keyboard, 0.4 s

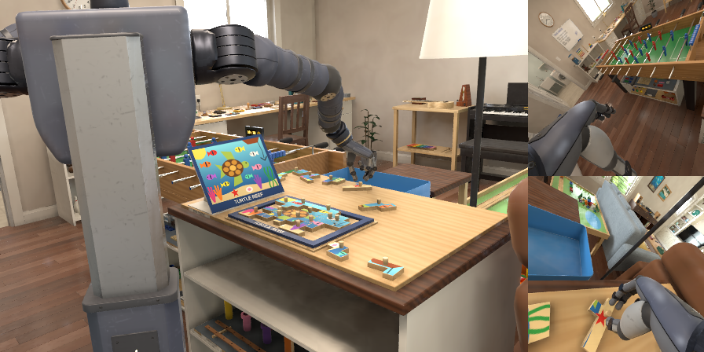R 307 415 1500, 0 100 0, 100 0 2, 19, tips 15 30 125, 24 63 126, 6 64 125, -9 41 66, -21 39 59. L -582 86 1373, 0 100 0, 16 0 -99, 96, tips 15 12 123, 21 -106 124, 4 -106 125, -13 -107 122, -28 -104 102. Base. Camera 473, -1 25 97, 100 5 0

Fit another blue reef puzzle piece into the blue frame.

R> a1 f18 x13 thumb 0 6 0 index 0 -7 0 middle 0 -6 0
